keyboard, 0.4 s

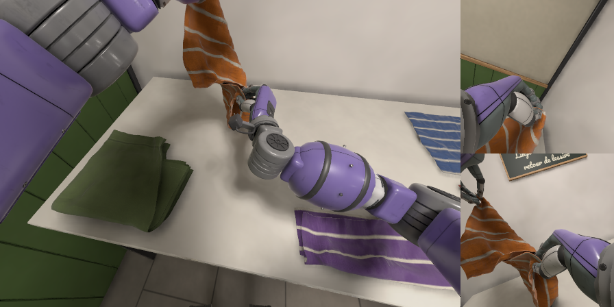R 27 286 415, -53 41 75, 63 -40 66, 0, tips 15 45 122, 21 56 125, 4 55 124, -13 52 122. L -65 39 540, -3 52 85, 100 0 4, 0, tips 15 -45 121, 21 -57 124, 4 -56 123, -12 -55 121. Base. Head 0 52. Camera 1280, 0 79 62, 100 0 0

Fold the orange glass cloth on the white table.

R> d48 r17 s13 k2 q2 l5 L> d4 f15 s5 k1
